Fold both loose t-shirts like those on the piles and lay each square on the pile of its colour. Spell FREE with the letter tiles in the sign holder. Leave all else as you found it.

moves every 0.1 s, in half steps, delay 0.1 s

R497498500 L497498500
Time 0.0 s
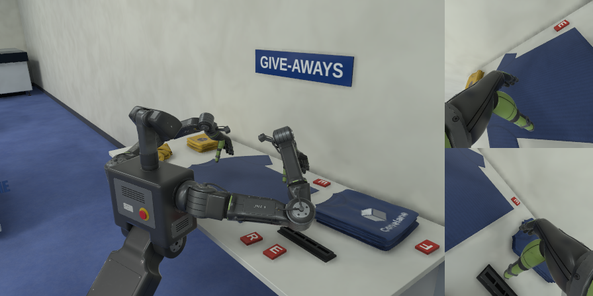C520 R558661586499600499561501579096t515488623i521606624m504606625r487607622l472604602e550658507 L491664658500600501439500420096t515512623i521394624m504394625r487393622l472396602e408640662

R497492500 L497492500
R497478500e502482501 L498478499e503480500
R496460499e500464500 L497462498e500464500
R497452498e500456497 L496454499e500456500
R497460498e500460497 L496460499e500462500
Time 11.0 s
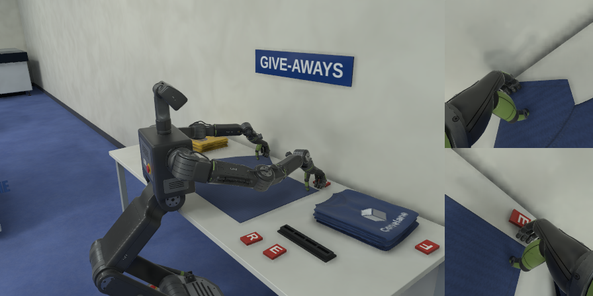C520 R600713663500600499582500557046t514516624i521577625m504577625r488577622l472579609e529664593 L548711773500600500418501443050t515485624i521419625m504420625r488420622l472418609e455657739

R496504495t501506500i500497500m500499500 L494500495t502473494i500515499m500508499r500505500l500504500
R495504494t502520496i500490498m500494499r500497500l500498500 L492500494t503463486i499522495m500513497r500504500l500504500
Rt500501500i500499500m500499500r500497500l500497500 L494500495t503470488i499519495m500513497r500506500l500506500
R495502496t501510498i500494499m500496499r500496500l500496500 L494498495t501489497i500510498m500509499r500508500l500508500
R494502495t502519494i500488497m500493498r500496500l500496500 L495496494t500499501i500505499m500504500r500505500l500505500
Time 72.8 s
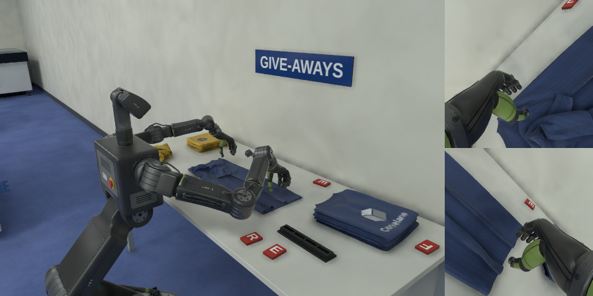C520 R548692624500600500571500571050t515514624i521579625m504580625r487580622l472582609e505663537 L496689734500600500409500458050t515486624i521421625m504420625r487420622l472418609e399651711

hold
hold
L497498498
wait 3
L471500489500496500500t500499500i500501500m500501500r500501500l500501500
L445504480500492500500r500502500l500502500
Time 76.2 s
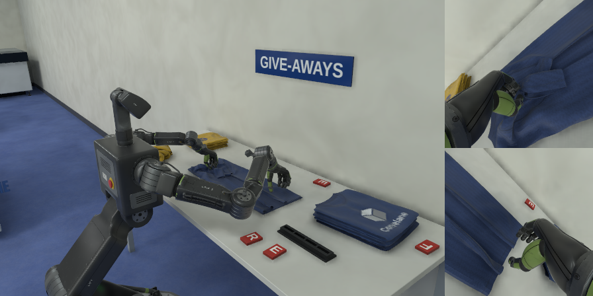C520 R548692624500600500571500571050t515514624i521579625m504580625r487580622l472582609e505663537 L471707724500600500418500443000t517451616i520438623m504437622r487431622l472429609e374658716

L500498500t500498501i500509499m500503501r500506500l501506500
L502498501t499501502i500508499m500501501r500505500l501505500
Lt499502503i500507499m500501501r500505500l500504500
L500496500t499504503i500505499r500504500l500504500
L500496500t500501501i500505499m500502500r500503500
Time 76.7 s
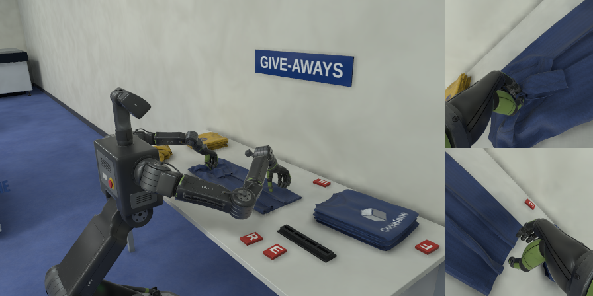C520 R548692624500600500571500571050t515514624i521579625m504580625r487580622l472582609e505663537 L472707724500600500418500443000t516455620i520441624m504439624r487440622l472439609e375658716

L502498501r500503500l500503500
Lt500497499i500504499m500502500
L500498500t501490496i500508497m500504499
L500498500t502484493i500511496m500505499
L500498500t504474485i499518492m501508497r500501500l500501500
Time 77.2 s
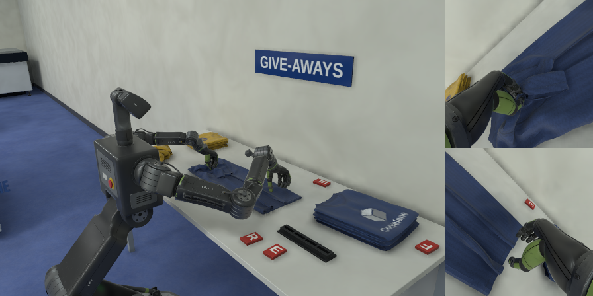C520 R548692624500600500571500571050t515514624i521579625m504580625r487580622l472582609e505663537 L472707725500600500418500443000t516456621i521442624m504442624r487444622l472442609e375658716

L500498500t504470482i499520491m501509496
L502498501t505468480i500522490m501509496r500502500l500502500
Li501523490
Lt506467479i502524489m500510496
Li500525489r500501500l500501500
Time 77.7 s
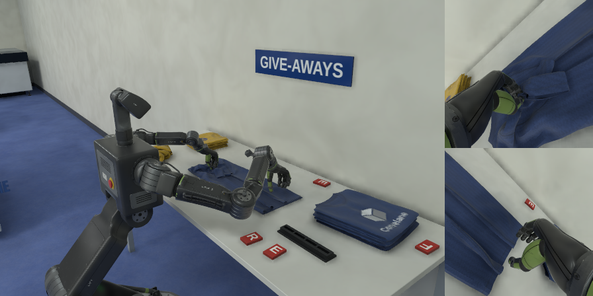C520 R548692624500600500571500571050t515514624i521579625m504580625r487580622l472582609e505663537 L473707725500600500418500443000t517454621i521441625m505445623r487446622l472444609e376658716

Lr500502500l500502500
Lt505467478i500526488m501508496
Li500527488
Lm501509496
hold
Lt505466478r500501500l500501500
hold
L500496500i499528487
L505484504
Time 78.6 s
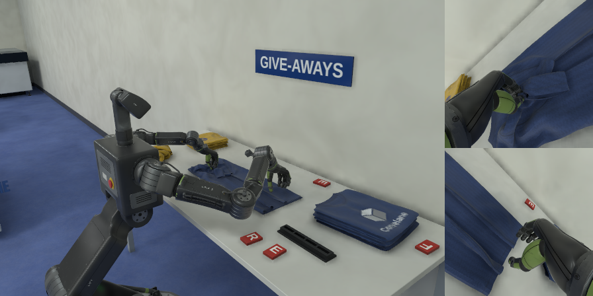C520 R548692624500600500571500571050t515514624i521579625m504580625r487580622l472582609e505663537 L473707725500600500418500443000t517454621i520440626m504447623r487449622l472447609e376658716

L511472508m500510496
L516468509r500501500
L516472512t504466478l500501500
L518478513i498530486
L519486511m502507496r500501500
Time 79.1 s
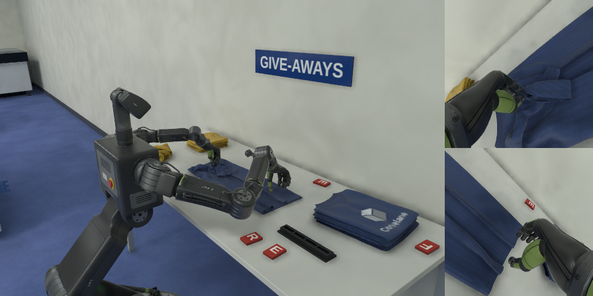C520 R548692624500600500571500571050t515514624i521579625m504580625r487580622l472582609e505663537 L477701728500600500418500443000t517452621i521440626m503450623r487450622l472448610e379656716

L521490513
L522496514
L524500515
L524500515
L524502515
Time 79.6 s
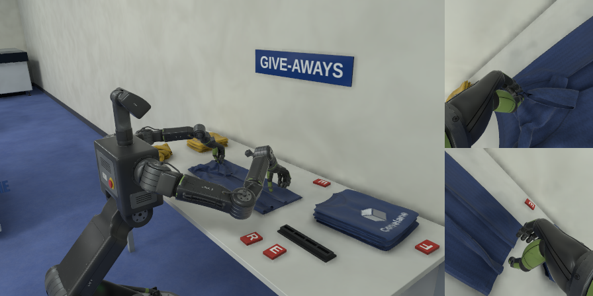C520 R548692624500600500571500571050t515514624i521579625m504580625r487580622l472582609e505663537 L483700732500600500418500443000t517452621i521439627m505449623r487451622l472448609e386656715

L527504515
L528506516
L527508515
L517506507
hold
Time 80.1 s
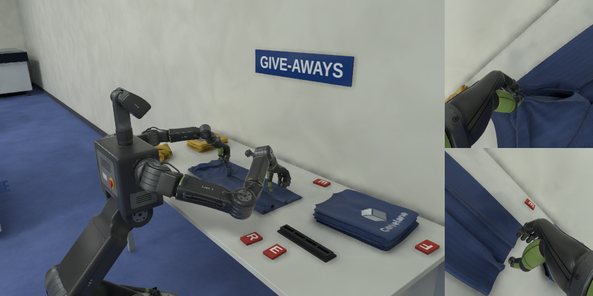C520 R548692624500600500571500571050t515514624i521579625m504580625r487580622l472582609e505663537 L490702736500600500418500443000t517452621i521439627m505449623r487451622l472448609e394656712

hold
hold
L497498500
hold
hold
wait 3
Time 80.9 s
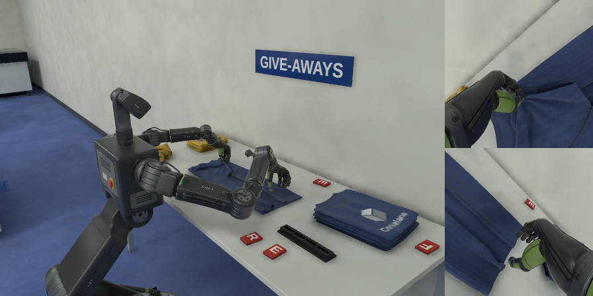C520 R548692624500600500571500571050t515514624i521579625m504580625r487580622l472582609e505663537 L491702736500600500418500443000t517452621i521439627m505449623r487451622l472448609e394656712

L505504511
L509512522
L509514524
L511512523
L509508519
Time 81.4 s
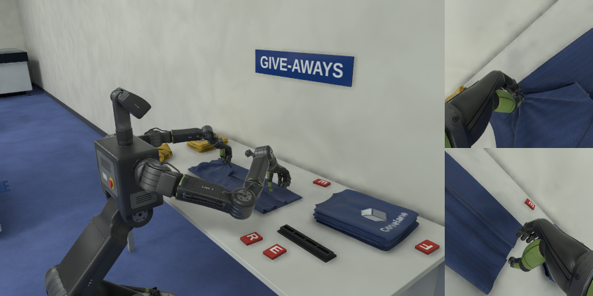C520 R548692624500600500571500571050t515514624i521579625m504580625r487580622l472582609e505663537 L493705741500600500418500443000t517452621i521439627m505449623r487451622l472448609e397657711

L509504514
L507500510t502476486i498525490m500505497r500498500l500499500
L507498508t499497498i499511496m499497500r500493500l500494500
L508498506t497512503i499502499m499492502r500492500l500491500
L507498508t497515503i498500499m500490502r500491500
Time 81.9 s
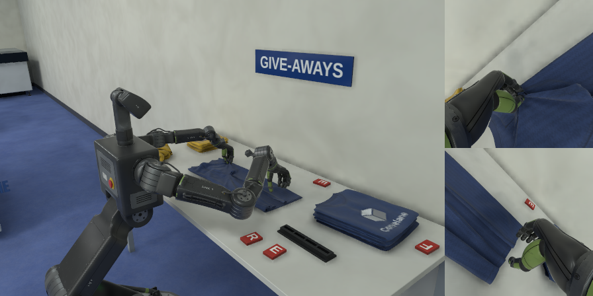C520 R548692624500600500571500571050t515514624i521579625m504580625r487580622l472582609e505663537 L495706744500600500418500443000t518454621i522440626m504448623r487446622l472444609e401657709

L505498506t497517503i499497499m500489502r500493500l500493500
L505498504t499510501i500495499r500494500l501494500
L505498504i500496500r500495500l501495500
L505498504t500503500i500495501m500497500r500495500l500495500
L503498502
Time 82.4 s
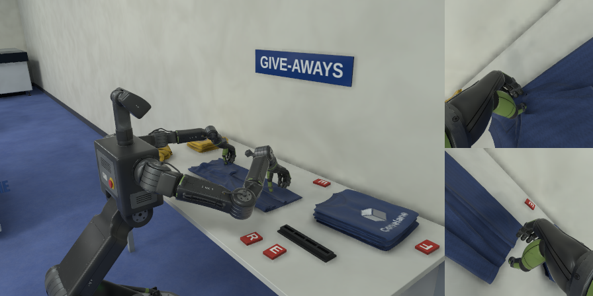C520 R548692624500600500571500571050t515514624i521579625m504580625r487580622l472582609e505663537 L497706746500600500418500443020t515471624i521436625m504436626r487436622l473434609e405656707

L503498502t500504500i500495500m500496500r500495500l500495500
L502496504
L503496502t500504500i500496500m500496500r500496500l500496500
L502498501t500504500i500497500m500496500r500497500l500497500
L502496501t500505500i500496500m500495500r500496500l500495500
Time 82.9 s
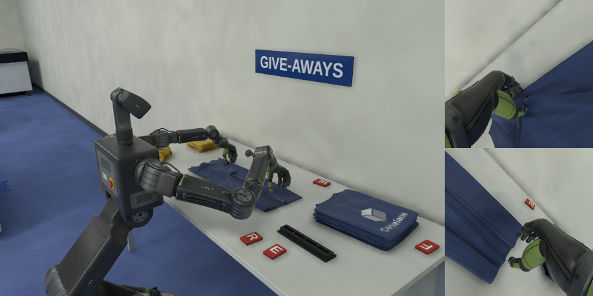C520 R548692624500600500571500571050t515514624i521579625m504580625r487580622l472582609e505663537 L499706747500600500418500443031t515476624i521430626m504430626r487429622l472427610e407656706

L501488498i500496500
L504478495t500505500i500495500m500496500r500496500l500496500
L506464492m500497500r500497500l500497500
L507452490t500505500i500496500m500495500r500495500l500496500
L508444486i500497500
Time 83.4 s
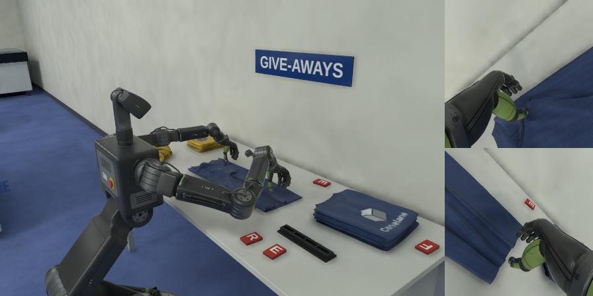C520 R548692624500600500571500571050t515514624i521579625m504580625r487580622l472582609e505663537 L501701746500600501418500443044t514483624i521423626m504424626r487423622l472421610e409654706

L506444485l500498500
L504462491
hold
R497498500
hold
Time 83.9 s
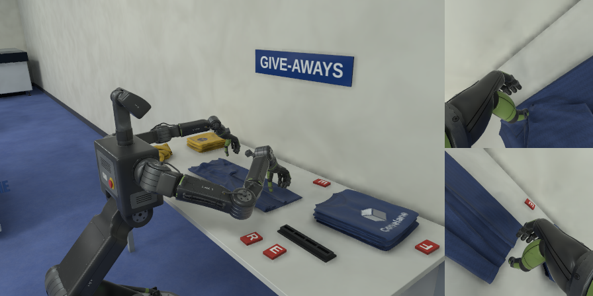C520 R548692624500600500571500571050t515514624i521579625m504580625r487580622l472582609e505663537 L502692744500600501418500443050t514485624i521421626m504421626r487420622l472419610e410649705

R493500500 L497498498
R473514503500506500500
R452530507500514500500
R445536507500516500500
R451532506500516500500
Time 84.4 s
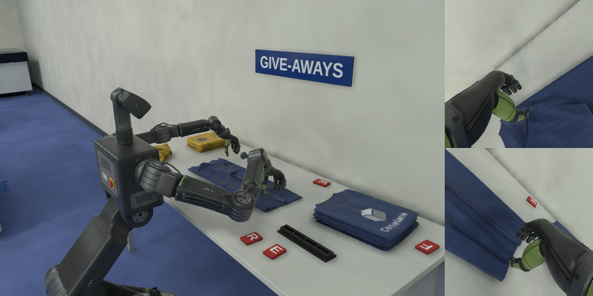C520 R541696625500600500575500566050t515514624i521579625m504580625r487580622l472582609e504665536 L502692744500600501418500443050t514485624i521421626m504421626r487420622l472419610e410649706

R462530504500516500500
R472530501500514500500
R480528500500508500500
R487528498
R492526497
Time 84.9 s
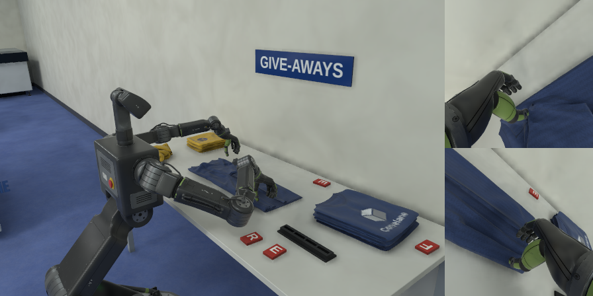C520 R533705626500600500582500557050t515514624i521579625m504580625r487580622l472582609e503670536 L502692744500600501418500443050t514485624i521421626m504421626r487420622l472419610e410649706

R495524496
R495518496
R492510497
R488504493
R483500490
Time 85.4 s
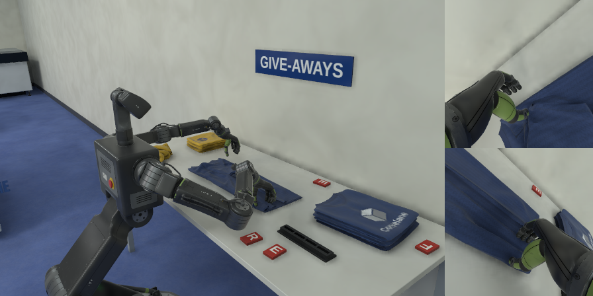C520 R532710625500600500582500557050t515514624i521579625m504580625r487580622l472582609e501672535 L502692744500600501418500443050t514485624i521421626m504421626r487420622l472419610e410649706

R477498483
R474496481
R474494481
R475496484
R476496485
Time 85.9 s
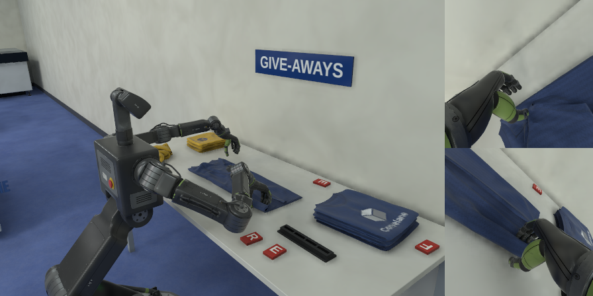C520 R526710621500600501582499557050t515514624i521580625m504580625r487580622l472582609e500672530 L502692744500600501418500443050t514485624i521421626m504421626r487420622l472419610e410649706

R478496486
R479494485
R481494486
R479494487e494506491
R479496487
